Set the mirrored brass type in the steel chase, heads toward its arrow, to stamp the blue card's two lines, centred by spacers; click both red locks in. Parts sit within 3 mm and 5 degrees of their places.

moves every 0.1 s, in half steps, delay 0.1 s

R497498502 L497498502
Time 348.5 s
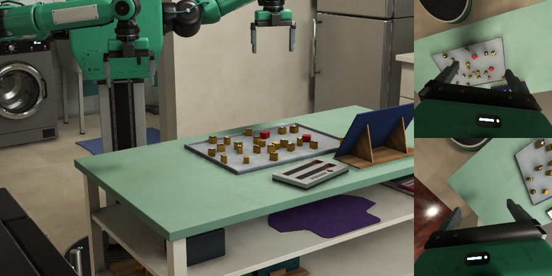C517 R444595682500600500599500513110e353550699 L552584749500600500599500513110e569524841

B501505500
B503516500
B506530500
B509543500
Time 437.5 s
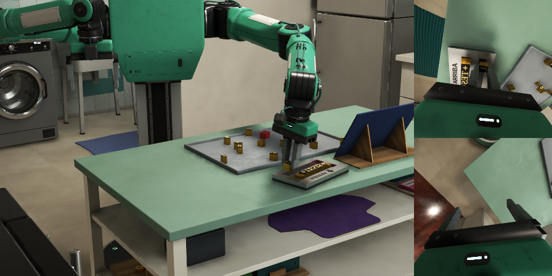C517 R420595673500600500599500513110e338554712 L553642638490599511430486570020e565571724

hold
L500498503500498500500
hold
hold
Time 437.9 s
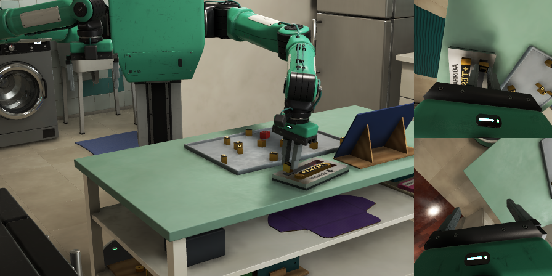C517 R420595673500600500599500513110e338554712 L553642637490599510430486570020e565572724

Re502494499 L499502506e488500496
L499508506e487502495
L499508506
L500504503
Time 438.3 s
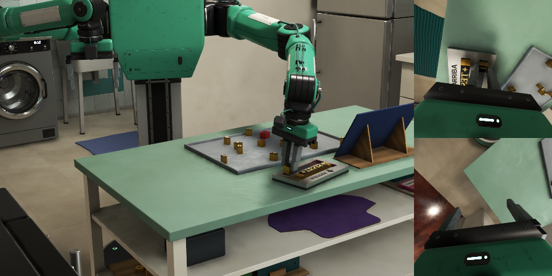C517 R420595673500600500599500513110e338553712 L552644638490599510430486570020e565571724

L501498502
L501500502499500498500
L501502502494500495500
L501506502488500489500
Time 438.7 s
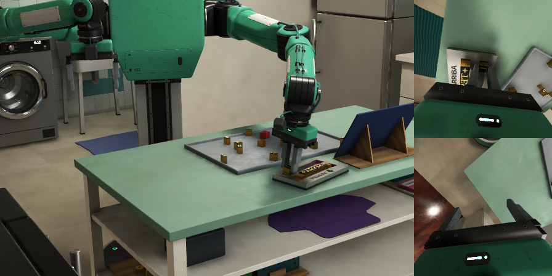C517 R420595673500600500599500513110e338553712 L552645637491599510430487570020e564572724

L502508503486500488500
L500508503488500486500
L498506501
L496502498
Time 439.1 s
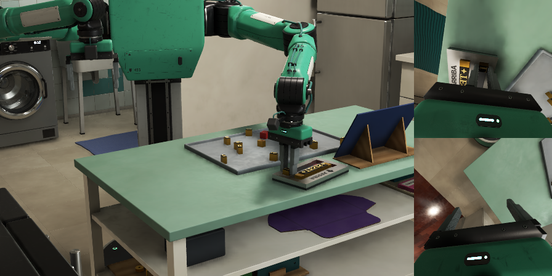C517 R420595673500600500599500513110e338553712 L552647638500600501430500571020e569571727

L496500498
L496498498
L497498500497500500500
hold
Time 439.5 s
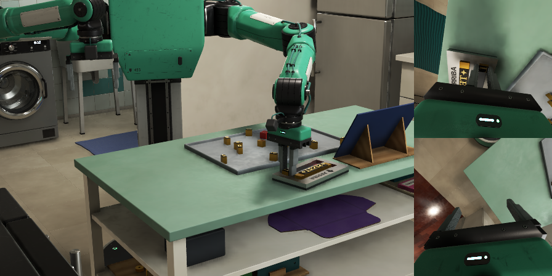C517 R420595673500600500599500513110e338553712 L552647637500600501430499571020e569571726

hold
L497498500500498500514
hold
hold
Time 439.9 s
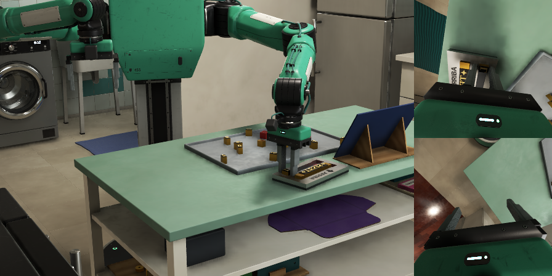C517 R420595673500600500599500513110e338553712 L551647637500600500429500571034e569571726

hold
hold
hold
L500494503
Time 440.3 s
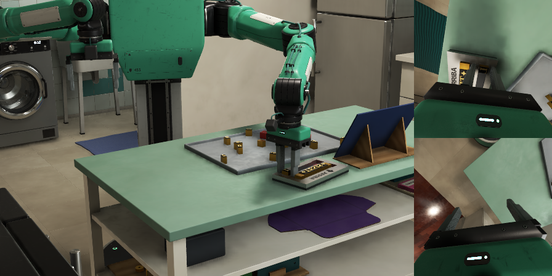C517 R420595673500600500599500513110e338553712 L551647637500600500429500570034e569571726

L499474506500502500500
L498452514500508500500
L492444547498532501500
L485450584498556501500e570466549
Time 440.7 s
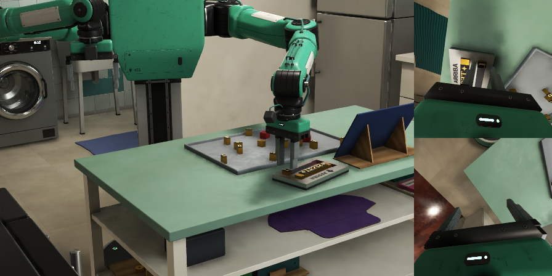C517 R420595673500600500599500513110e338553712 L551640639500600500433500575034e571568727

L482468607500572500500e575470562
L477486618502582499500e568482562
L476498624502586499500
L475500622503586500500
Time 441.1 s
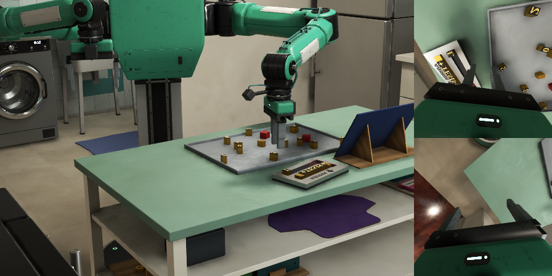C517 R421595673500600500599500513110e338553712 L546635662501600499483501599034e588562741

L477502621503584500500
L478502623503584500500e544496560
L476502624503586500500e538494559
L475502622503586500500e534500556
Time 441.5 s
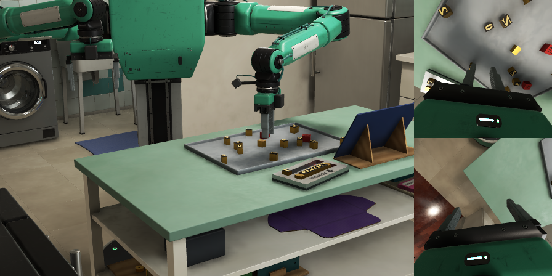C517 R421595673500600500599500513110e338553712 L541635688500600499546500589034e600561756

L474502623503586500500e531504554
L475502622502586499500e528502554
L476502619502584499500e525500551
L477504614503580500500e520502547
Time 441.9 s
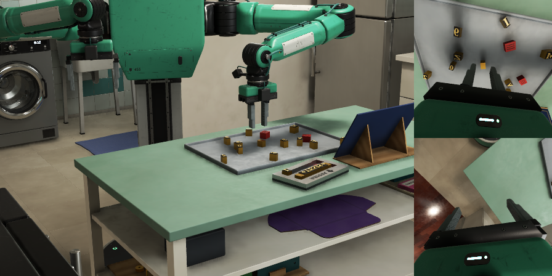C517 R421595673500600500599500513110e338553712 L536635715501600499590500543034e607561769

L479504600503570500500e514504537
L483506585503560500500e512502531
L487510562500544500500
L489514544500530500500
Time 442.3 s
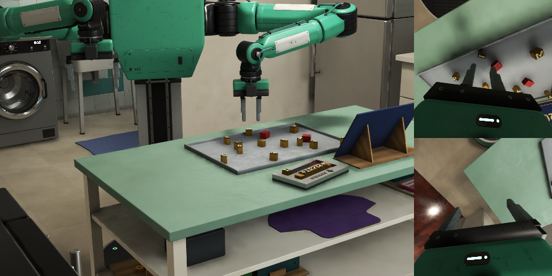C517 R421595673500600500599500513110e338553712 L532636735500600500600500494034e611561779

L493510525503516500500
hold
L500500503500500500500
hold
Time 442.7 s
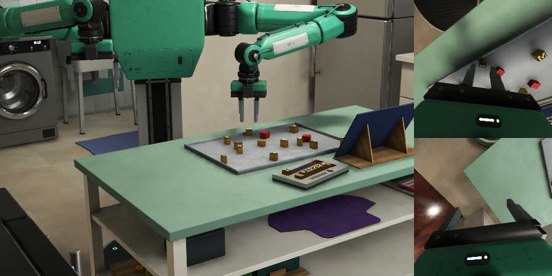C517 R421595673500600500599500513110e338553712 L531638739500600500599500484034e612562781

L500498503
L500500503
L498512501
L498524501
L500530500
